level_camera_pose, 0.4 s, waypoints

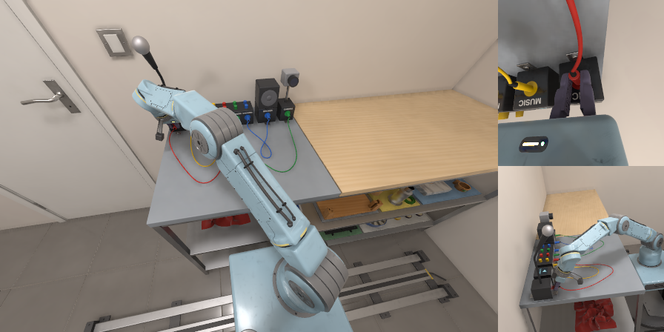R -333 427 612, -7 89 45, -99 0 -16, 14. Camera 475, 0 75 66, 100 0 0
R417607403493589545401500484014

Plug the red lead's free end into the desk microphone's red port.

R417607406492589546401500483000
